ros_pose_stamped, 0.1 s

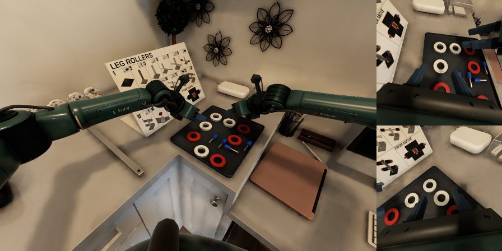R 602 -261 85, 71 16 -69, 22 -98 1, 62. L 594 -100 89, 40 -61 -68, -83 -55 0, 62. Base. Head -7 40. Camera 114 -10 442, 76 -9 -64, -12 -99 0
right_pose: {position: {x: 0.6016, y: -0.2612, z: 0.0852}, orientation: {x: -0.912, y: -0.104, z: -0.395, w: 0.041}}
right_gripper: {position: 0.0616}
left_pose: {position: {x: 0.5935, y: -0.1005, z: 0.0890}, orientation: {x: 0.809, y: -0.433, z: 0.350, w: 0.188}}
left_gripper: {position: 0.0619}
base: {forward: 0.0000, left: 0.0000, turn_left: 0.000}
head: {pan: -0.120, tilt: 0.699}

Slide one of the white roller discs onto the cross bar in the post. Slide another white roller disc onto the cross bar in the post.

right_pose: {position: {x: 0.6096, y: -0.2607, z: 0.0721}, orientation: {x: -0.912, y: -0.103, z: -0.396, w: 0.041}}
left_pose: {position: {x: 0.6043, y: -0.1333, z: 0.0730}, orientation: {x: 0.808, y: -0.432, z: 0.353, w: 0.187}}
base: {forward: -0.0001, left: 0.0002, turn_left: 0.000}
